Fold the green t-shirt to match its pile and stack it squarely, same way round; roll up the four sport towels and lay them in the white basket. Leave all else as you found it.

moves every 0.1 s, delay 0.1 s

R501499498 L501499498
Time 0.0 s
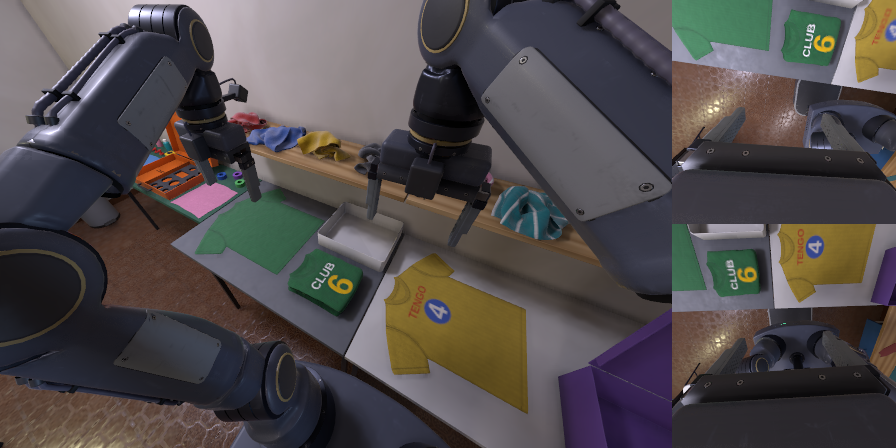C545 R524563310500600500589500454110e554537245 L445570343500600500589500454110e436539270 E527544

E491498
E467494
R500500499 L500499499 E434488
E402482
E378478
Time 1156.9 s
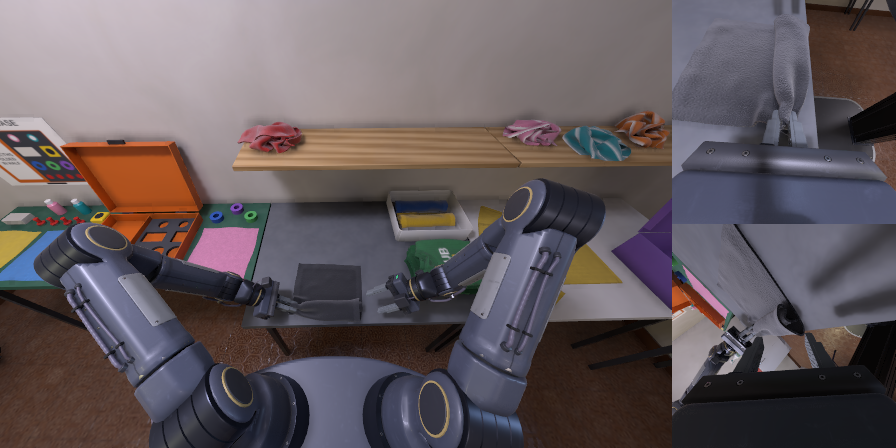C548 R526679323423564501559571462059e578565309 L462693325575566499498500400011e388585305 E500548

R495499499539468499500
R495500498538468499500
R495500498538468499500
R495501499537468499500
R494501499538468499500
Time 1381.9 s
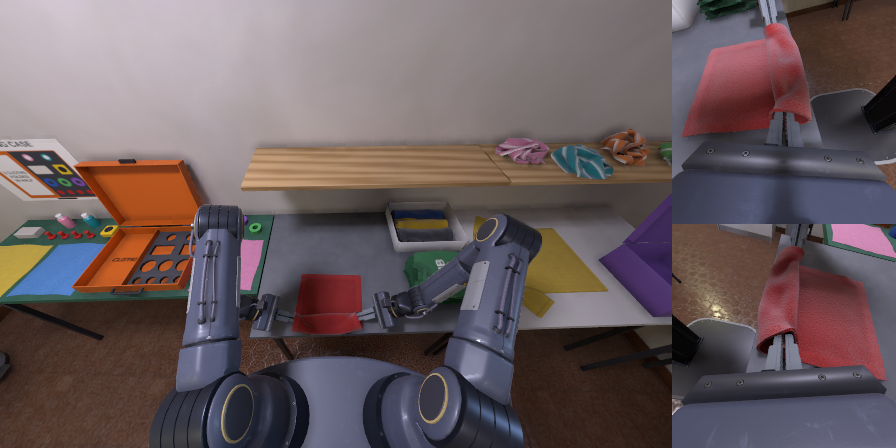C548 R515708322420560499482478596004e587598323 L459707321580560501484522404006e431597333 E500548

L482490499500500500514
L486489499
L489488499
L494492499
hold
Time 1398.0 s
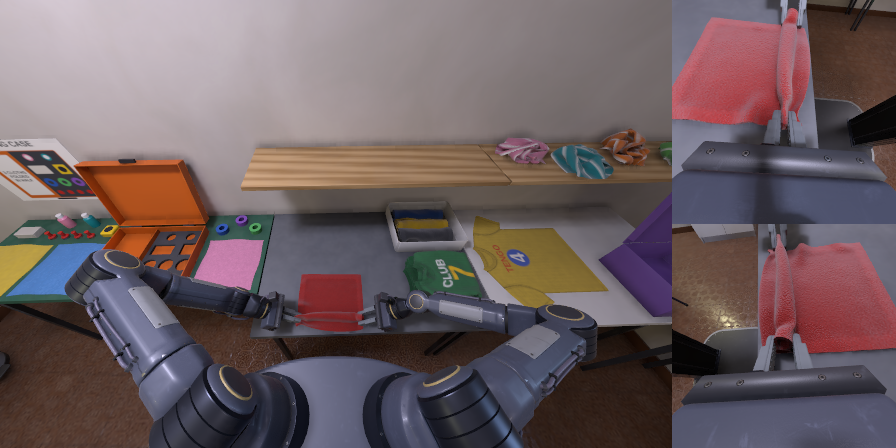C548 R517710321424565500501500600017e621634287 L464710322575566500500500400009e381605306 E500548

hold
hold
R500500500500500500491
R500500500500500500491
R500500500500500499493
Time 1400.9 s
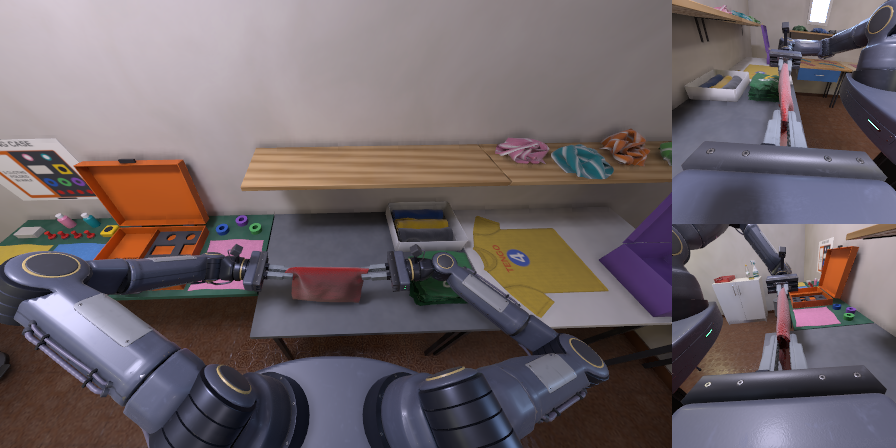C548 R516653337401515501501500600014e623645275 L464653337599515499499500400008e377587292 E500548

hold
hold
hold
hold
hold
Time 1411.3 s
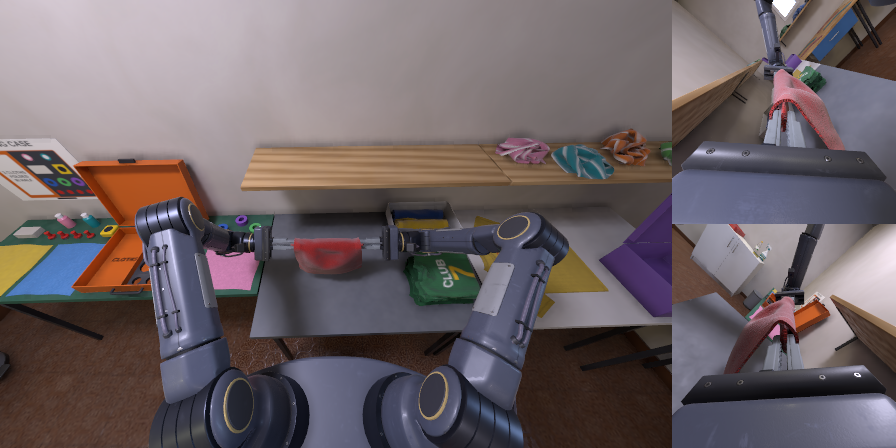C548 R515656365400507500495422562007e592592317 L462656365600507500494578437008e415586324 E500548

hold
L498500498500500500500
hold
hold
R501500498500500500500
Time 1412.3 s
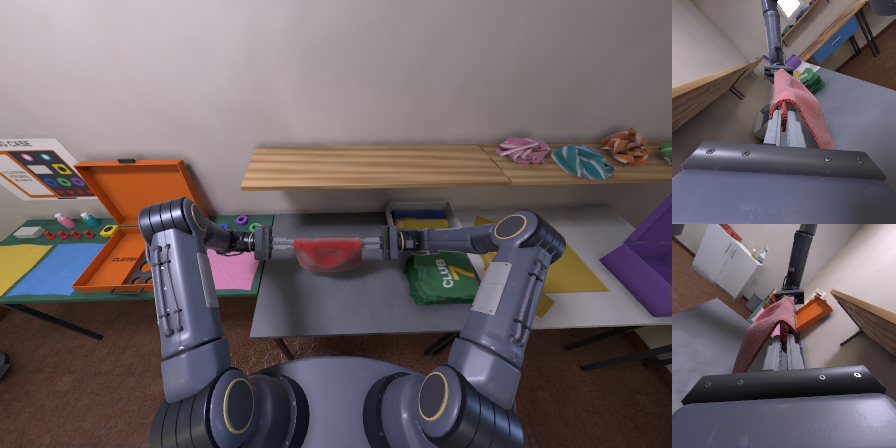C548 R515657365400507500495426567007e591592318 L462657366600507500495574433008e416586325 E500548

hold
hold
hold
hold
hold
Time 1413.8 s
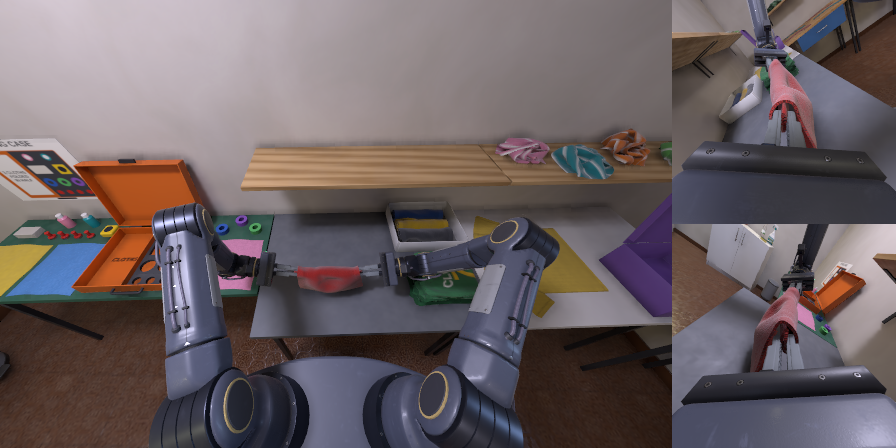C548 R515682349403524501486440579007e593597319 L463682349597524500485560421008e417592328 E500548

R503540460487504484500 L500540460488496516500
R502536463487505484500 L500535463487495517500e515501505
R502530468488505485500 L499530468487495516500
R502525474489505485500 L499526474489495515500
R502521479489506485500e486494507 L499522479490494514500
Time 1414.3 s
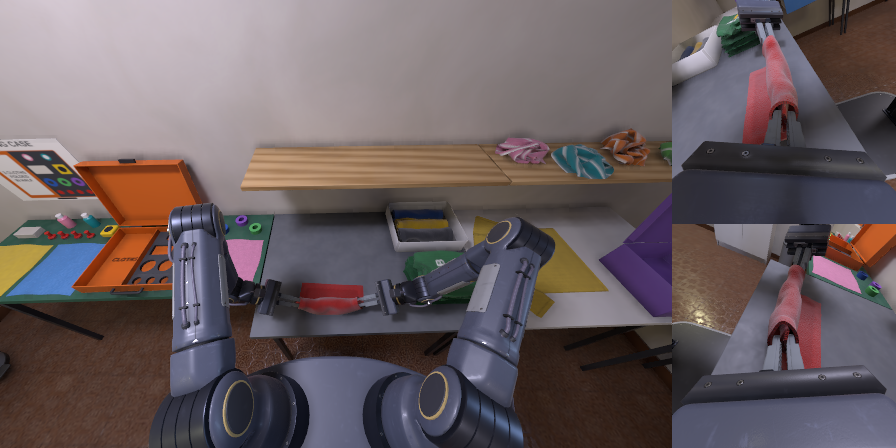C548 R516702329414552501481467592007e591598320 L463702329585552500479533408008e423594330 E500548

R503517484491506487500e481492509 L499516485491494513500
R502512490493505490500e485494507 L498511490492495511500
R502507494495503493500 L498506494495497507500
hold
hold
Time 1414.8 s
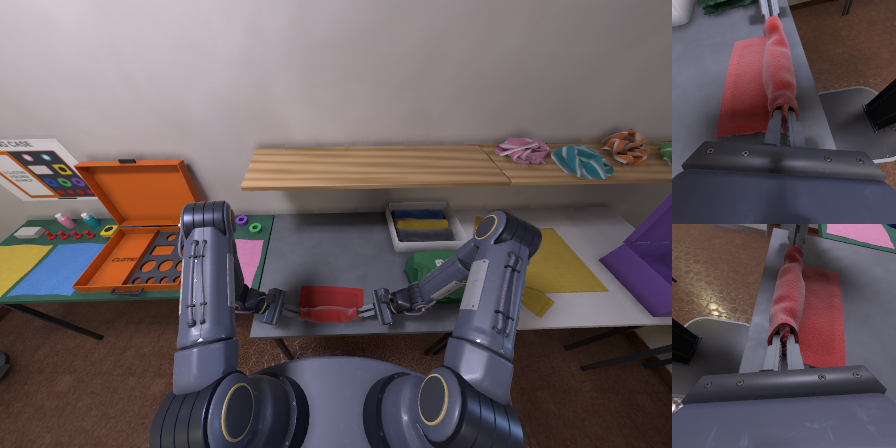C548 R516708325423563501484480597007e586596323 L464707325577564499483520404008e428593331 E500548

hold
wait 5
L490500499500500501510
L483499499500500501508
L479498499
L477496500500500502513
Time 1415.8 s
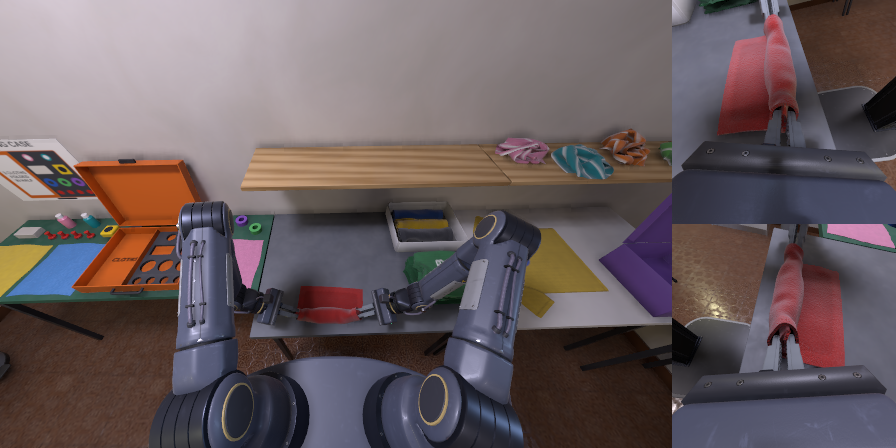C548 R516708325422563500484480597007e585596323 L460707325578563499483520404008e426593331 E500548

L479493500
L483491499500500500516
L486489499500500500500
L488488499
L494492499
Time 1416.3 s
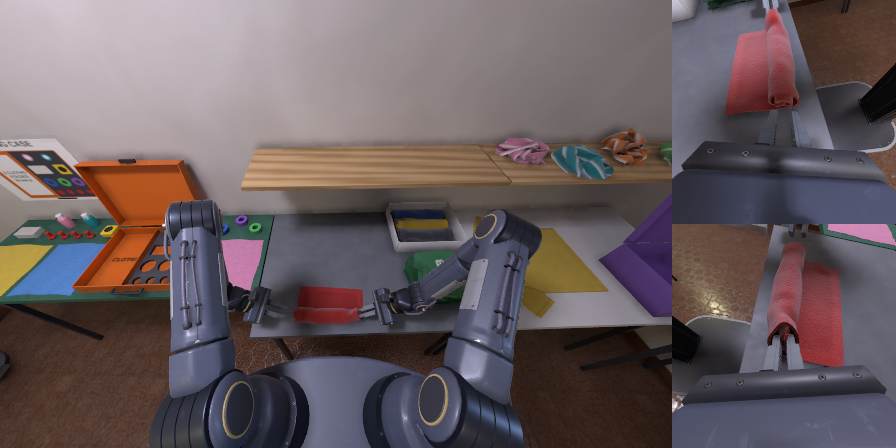C548 R517708325423564500484480597007e585595323 L450703325576564499483519403032e423588328 E500548

hold
hold
hold
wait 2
L499498499508507500500
L498496499518515500505
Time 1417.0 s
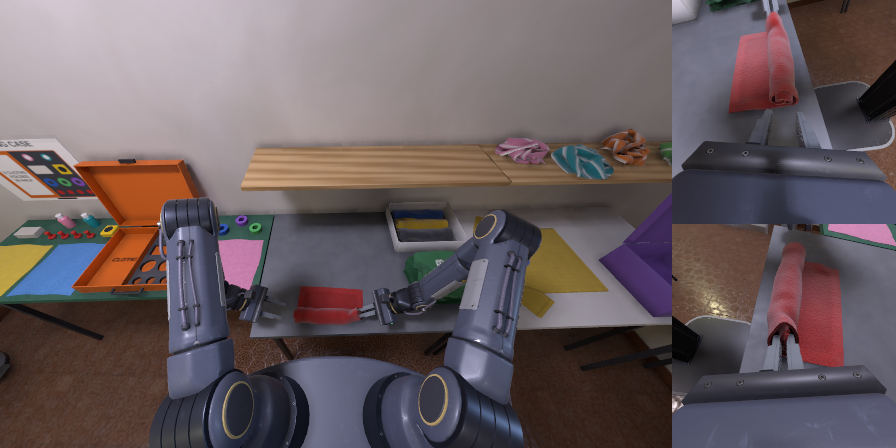C548 R517708325423564500484480597007e585595323 L449702325576564499482519403034e423588328 E500548

L498494499527523499500e494495496
L498493499534529499509
L498494500538532499500
L498494499538533500513
L498495499538533500500
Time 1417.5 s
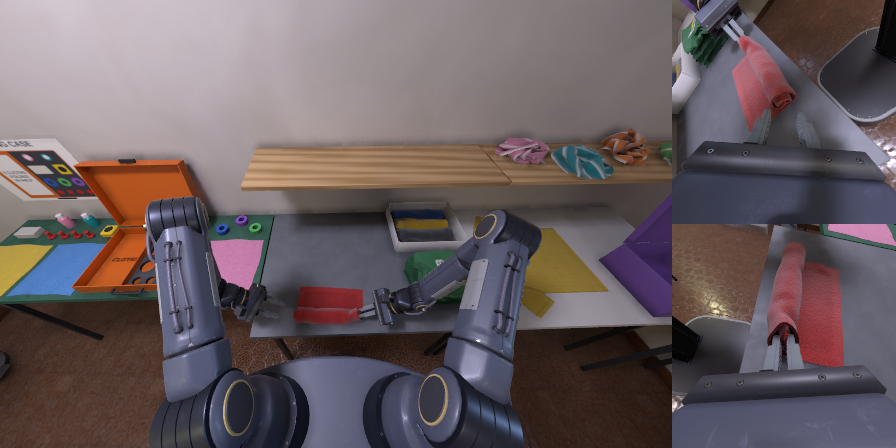C548 R517708325423564500484480597007e585595323 L448699325577564498444566449047e417584324 E500548

L499495499539533499503
L500496499538532499500
L501497499538532499504
L501497499539533499500
L501497499538532499503
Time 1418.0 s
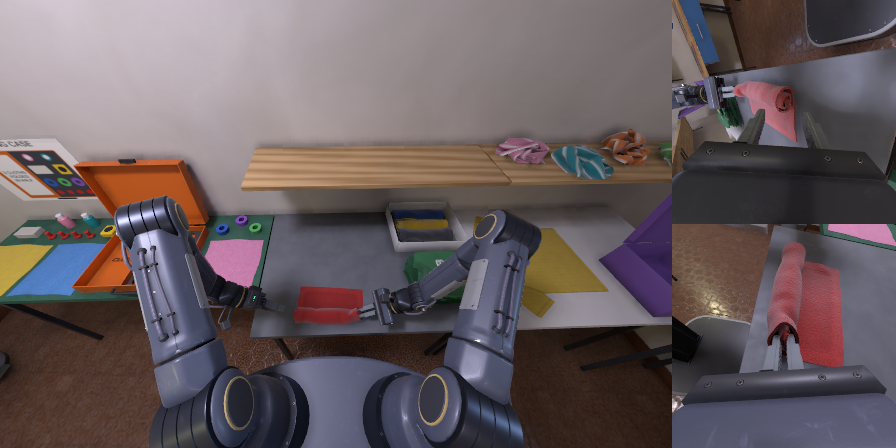C548 R517708325423564500484480597007e585595323 L448697325577564497442571541054e409581319 E500548

L502497499538532499500
L503497499538532499503
L502497499538532499500
L502498498538532499503
L503499498538532499500
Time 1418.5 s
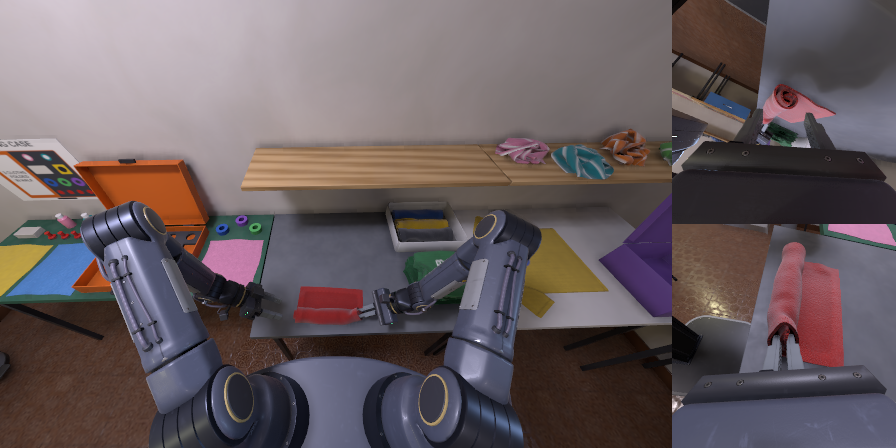C548 R517708325423564500484480597007e585595323 L449696325576565497489517598063e400581313 E500548

L503499499538532498503
L503499499539533498500
L503499499539532499503
L503499499539532499500e488504491
L503499499538531499503
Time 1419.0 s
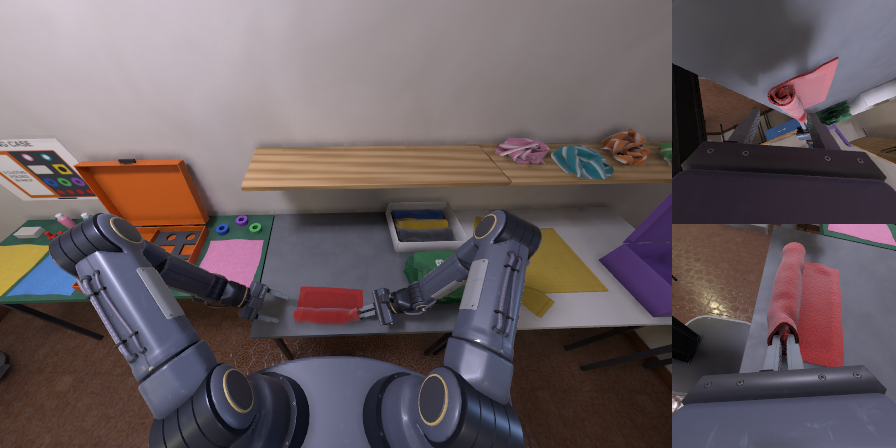C548 R517708325423564500484480597007e585595323 L451695325577564498545449574068e392583307 E500548

L504499499538532499500
L505499499538532499500
L505499499538532499500
L505500499538531499504
L506500499538532499500
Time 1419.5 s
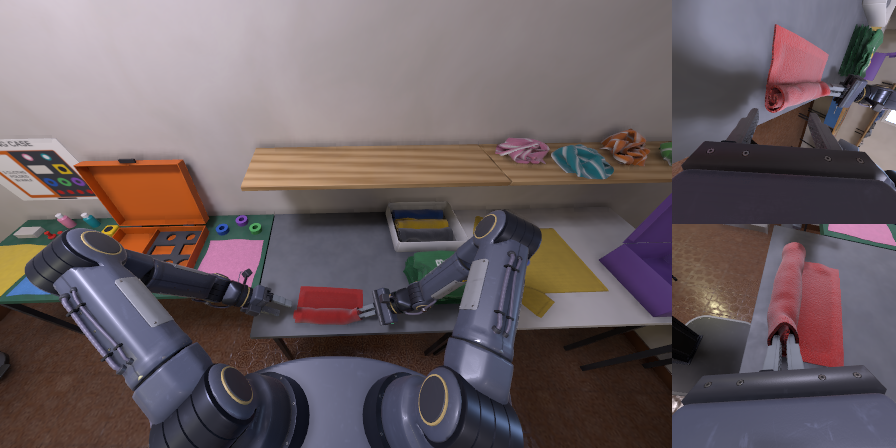C548 R517708325423564500484480597007e585595323 L453695325577564497564423498071e385586302 E500548

L507501499538532499500
L507501499539532499500
L508501499538531499500
L509503499538532499500
L510505499537531498500
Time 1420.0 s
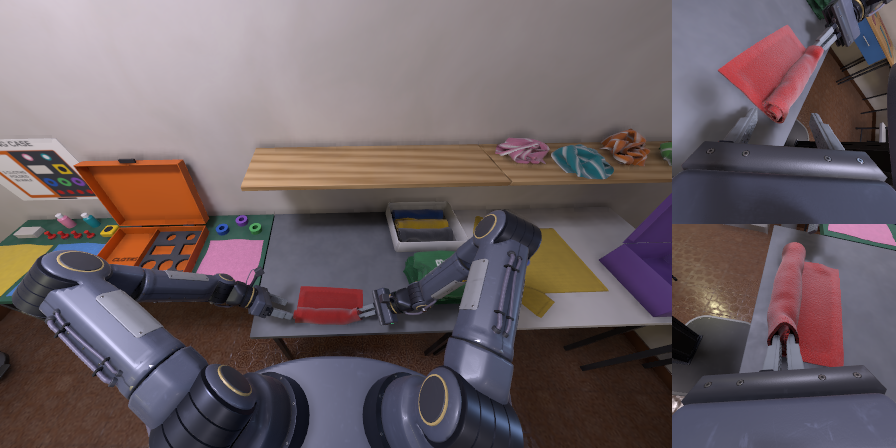C548 R517708325423564500484480597007e585595323 L457696325577564498530460413075e377596296 E500548

L510506499531525498500
L508505499522518499500
L505503499512510499500
hold
hold
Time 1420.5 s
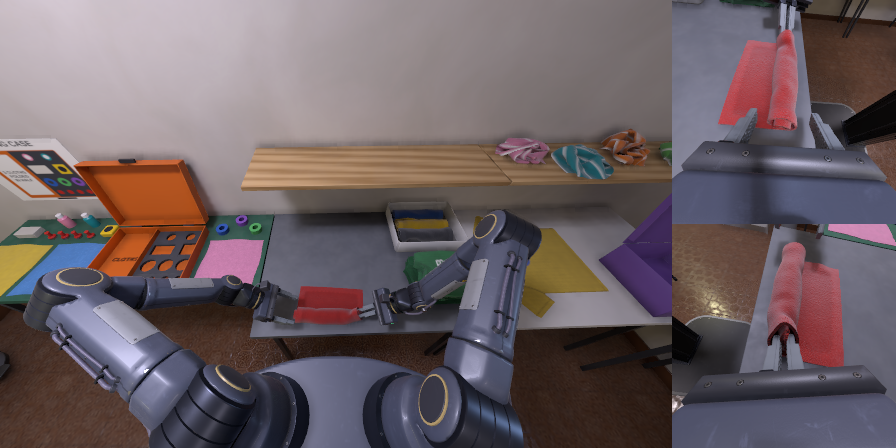C548 R517708325423564500484480597007e585595323 L460699325578563497496500400075e374603294 E500548

hold
L501502498500499500500
L503506498500499499494
L504510498500500498500
L505513499500500498493
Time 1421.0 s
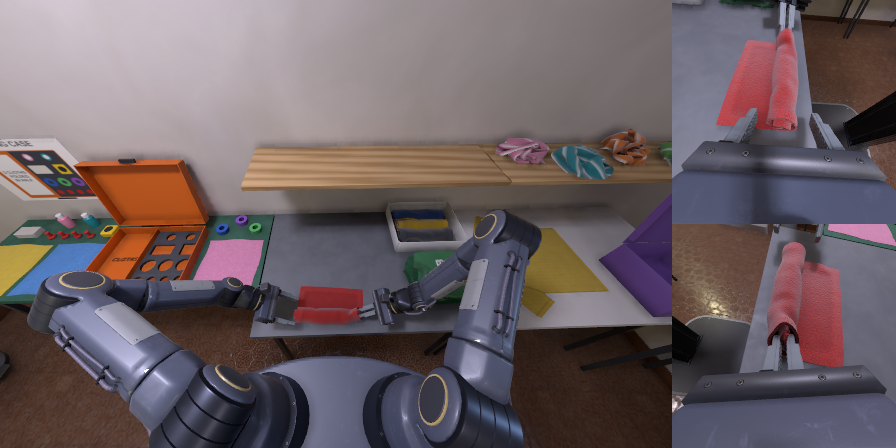C548 R517708325423564500484480597007e585595323 L461701325578562498497500400075e373605294 E500548

L505515499
L505514499500499499493
L504511499
L502508499500500500500
L501504499
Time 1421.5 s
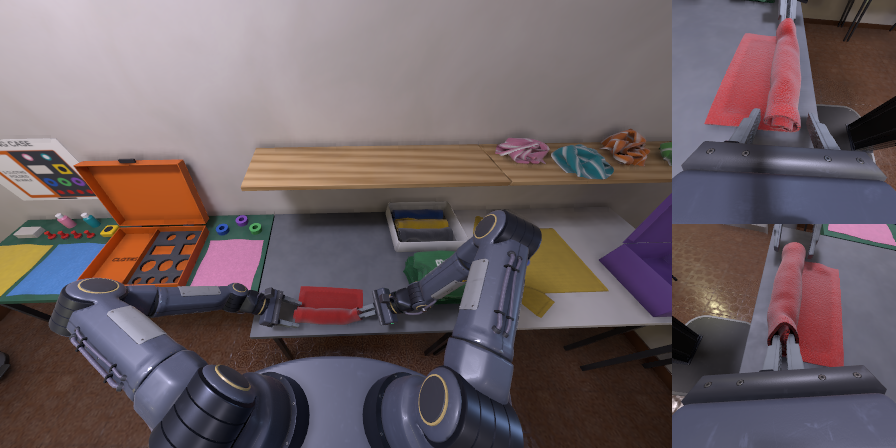C548 R517708325423564500484480597007e585595323 L463708324580560498497500400067e373615295 E500548

hold
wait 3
L501499500500500500488
L502499501500501500475
hold
L500498500500500501463
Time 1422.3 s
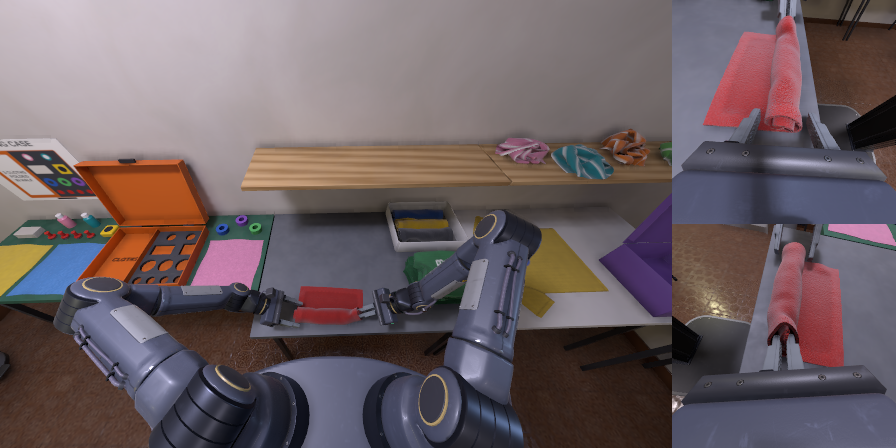C548 R517708325423564500484480597007e585595323 L464709325580560497496500400067e373615296 E500548

hold
L500497500500500500464
L501497500
L500497500
hold
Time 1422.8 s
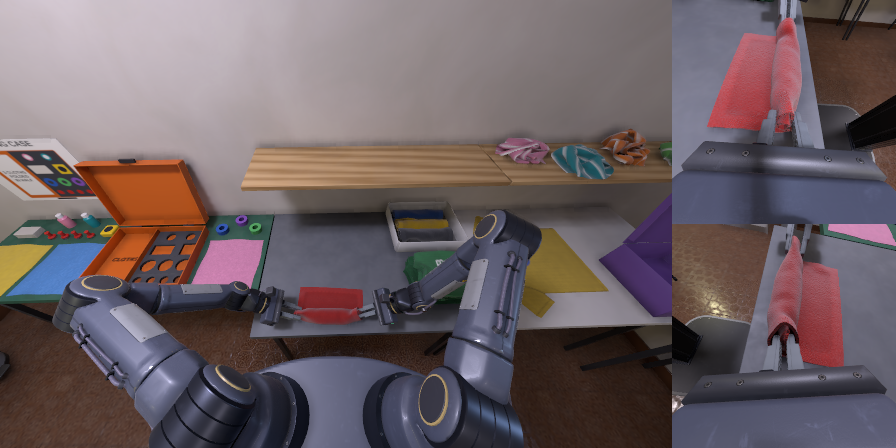C548 R517708325423564500484480597007e585595323 L464707325580561497496500400021e374614297 E500548

hold
L501499499500500500495
hold
hold
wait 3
R507499499500500500508
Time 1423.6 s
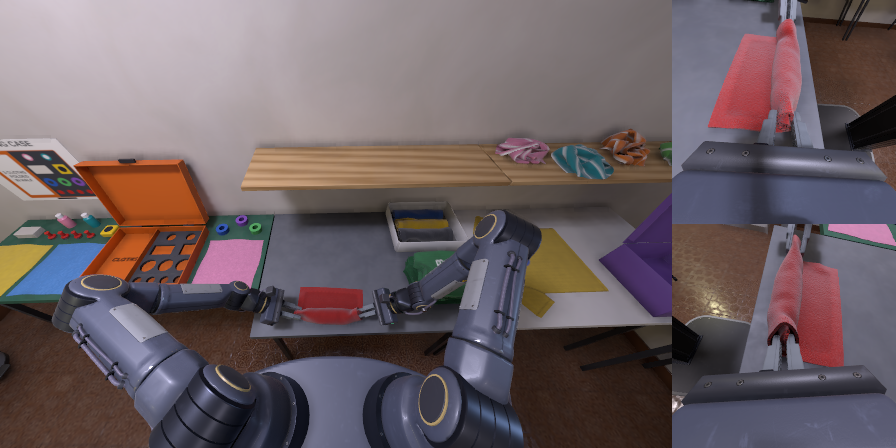C548 R517708325423564500484480597007e585595323 L464707325580560497496500400020e374614297 E500548

R515498499
R519497500
R520496500500500500514
R519493499
R516492498500500500512
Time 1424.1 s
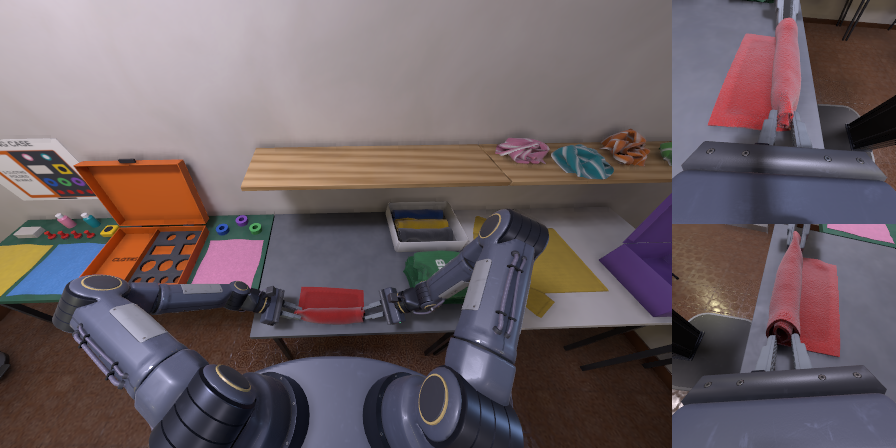C548 R525706325423564500484480597021e587592321 L464707325580560497496500400019e374614297 E500548

R514489499e498486496
R512488499e497486496
R507492500e499491497
Re500497499
hold
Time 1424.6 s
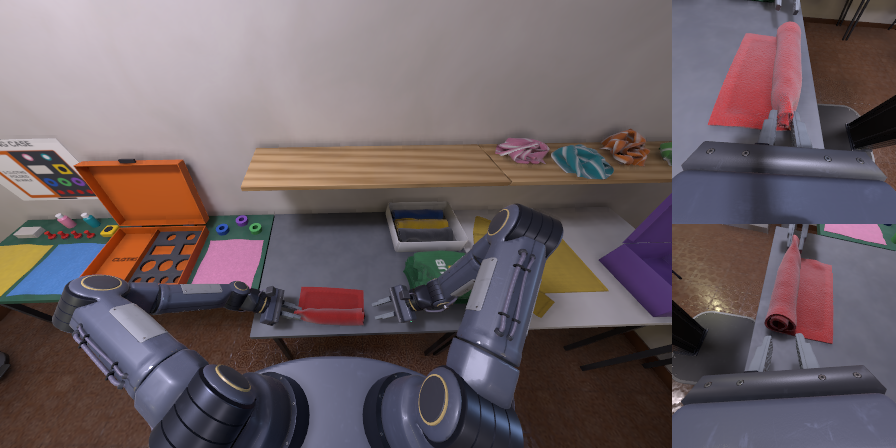C548 R531702325423564500484480597033e587587319 L464707325580561497496500400019e374614297 E500548

hold
R500498499509494500503
R501496499518486499506
R502494499527478499500
R502493500534472500509
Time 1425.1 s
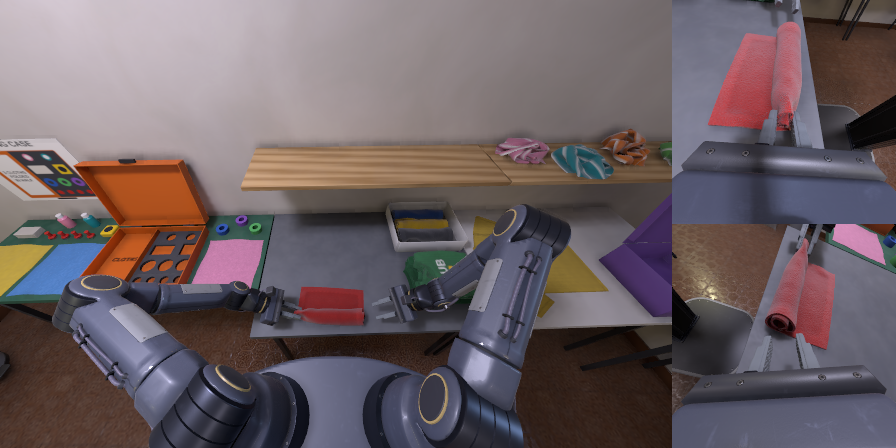C548 R531700325424565501466459585039e590586317 L464707325580560497496500400019e374614297 E500548

R502493500539469500500
R502494499539468499504
R501495499539468499500
R501495500539469499503
R500496499538469499500
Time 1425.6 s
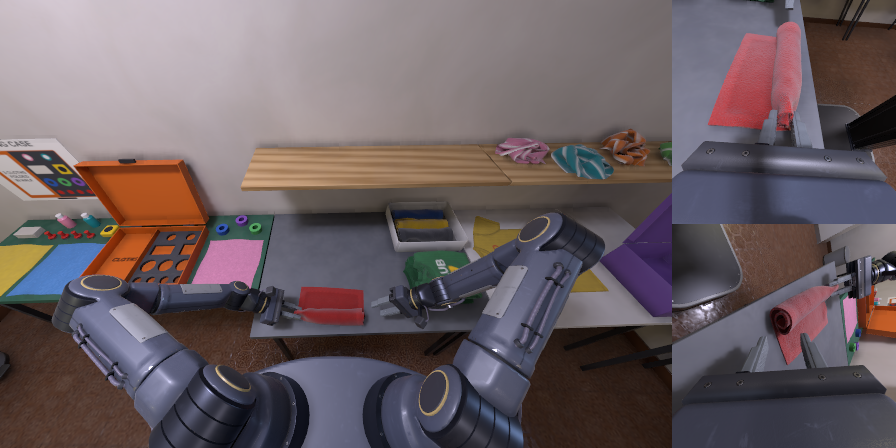C548 R532698325424565503436424516050e597585311 L464707325580560497496500400019e374614297 E500548

R499496498538468499504
R499497499538468499500e517509487
R499497499537468499503
R498497498537468499500
R498498498537469499504
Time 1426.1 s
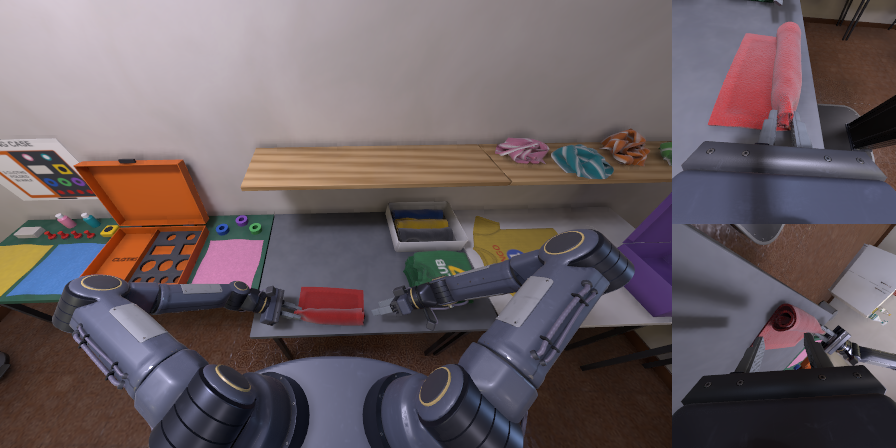C548 R531696325424565503457452424056e607589302 L464707325580561497496500400019e374614297 E500548

R498499499538468499500
R498498499539467499503
R498498499538468499500
R498499499537469499500
R498499499537469499500e513516488
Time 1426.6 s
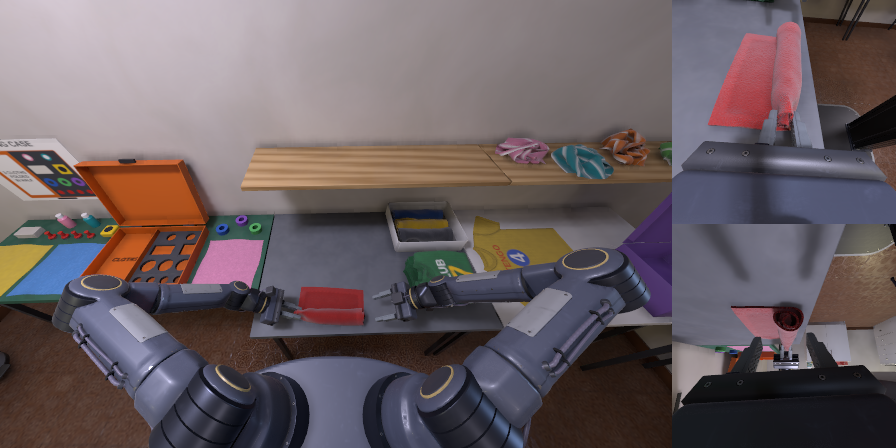C548 R530695325424565503507513401063e613594297 L464707325580561497496500400019e374614297 E500548

R497499499537468499505
R497499498538468499500
R497500499538468499503
R496500499537468499500
R496499499538468499500
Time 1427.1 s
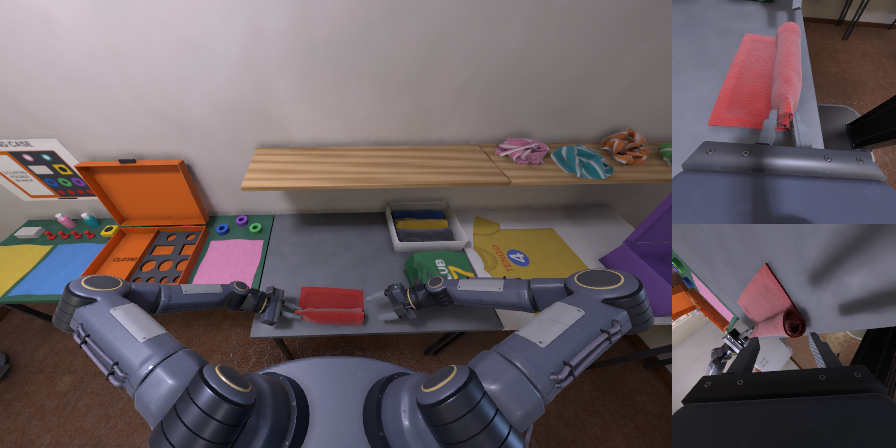C548 R528695325423564503556568453071e619602292 L464707325580561497496500400019e374614297 E500548

R496499498538468499500
R496500498538469498500
R494500499538468499500
R494500499538468499503
R494501499538468498500
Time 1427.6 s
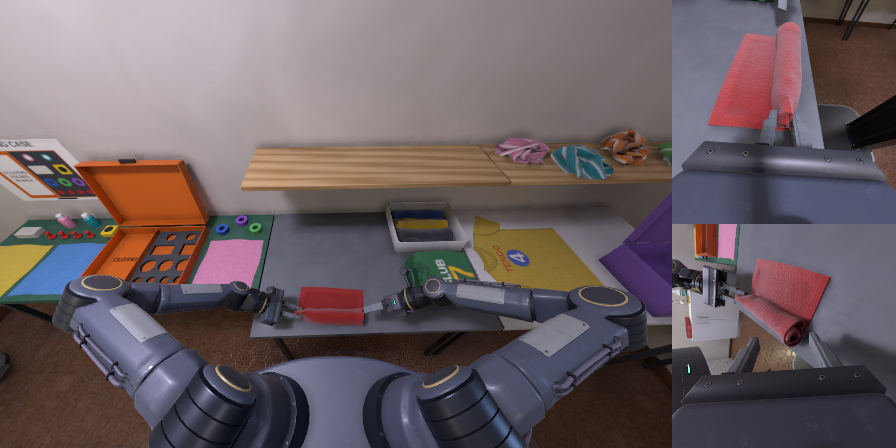C548 R526696324423564503559568543071e623611287 L464707325580561497496500400019e374614297 E500548

R493502498538468498500e504523493
R491504498538468499500e504527492
R491505498536470500500 L500499499
R491505499530476500500
R493506498521483500500
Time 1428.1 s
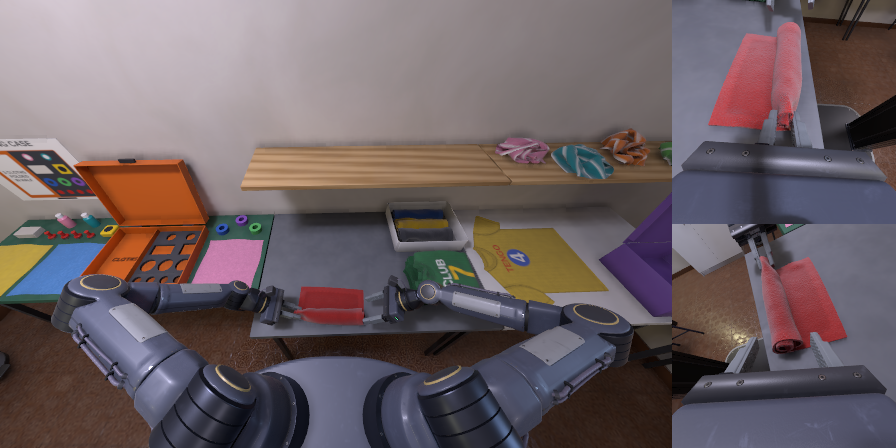C548 R521698324423564503512510599074e624625283 L464707325580561497496500400019e373614297 E500548

R496503499512490500500
hold
R500499499
hold
hold
hold
